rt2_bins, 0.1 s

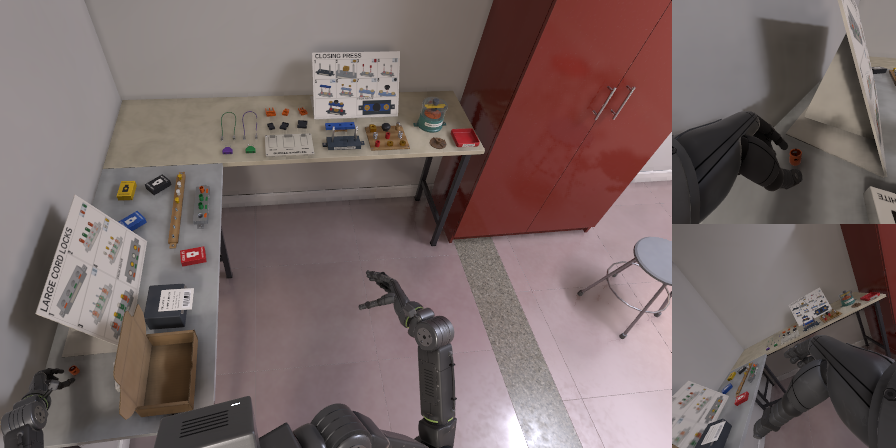R 348 -460 366, 66 67 -32, 71 -70 1, 81, tips 13 -10 103, 18 89 104, 3 90 105, -11 90 102, -24 88 86. L 653 300 69, 29 -56 -78, -88 -47 1, 19, tips 13 -17 105, 13 -61 106, 6 -36 62, -8 -34 55, -18 -33 49. Base. Camera -81 -49 1309, 53 -37 -77, -51 -86 6

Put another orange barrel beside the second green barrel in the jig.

0 128 128 128 128 128 128 0 128 128 128 128 128 128 128 128 128 128 128 128 128 128 128 129 128 127 128 128 128 194 128 128 128 128 128 128 128 128 128 128 128 128 128 128 128 128 128 128
